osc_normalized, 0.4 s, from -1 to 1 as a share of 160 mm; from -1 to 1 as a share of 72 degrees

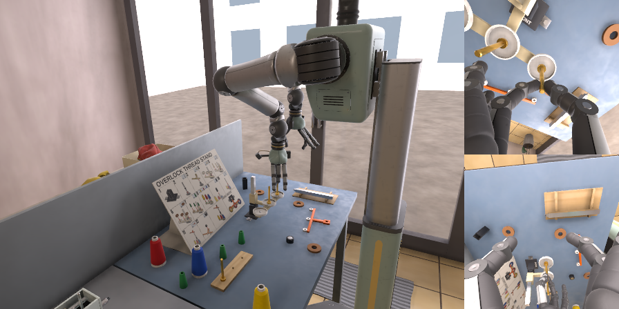R 324 -303 247, 0 0 -100, -100 0 0, 69, tips 0 -44 145, 23 103 129, 0 43 147, -23 100 132. L 320 -86 153, 2 -1 -100, 50 -87 2, 2, tips 0 11 145, 23 -79 145, 0 -8 146, -23 -78 145. Base. Camera -169 1039 701, 51 -80 -33, -85 -52 -5

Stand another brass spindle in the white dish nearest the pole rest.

[0.000, 0.000, 0.000, 0.000, 0.000, 0.000, -0.10, 0.000, 0.000, 0.000, 0.000, 0.000, 0.000, 0.000, 0.000, 0.000, 0.000, 0.000, 0.000, -0.003, -0.004, 0.013, 0.001, 0.001, 0.089, 0.93, 0.000, 0.084, 0.034, 0.000, 0.000, 0.000, 0.000, -0.128, 0.059, 0.000, 0.000, 0.000, 0.000, 0.000, 0.000]
